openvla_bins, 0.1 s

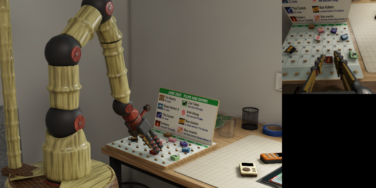R 54 221 2007, 45 64 63, 71 17 -68, 37. Base. Camera 785, -1 -97 -26

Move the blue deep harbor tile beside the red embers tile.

131 122 127 129 136 131 64 128 128 128
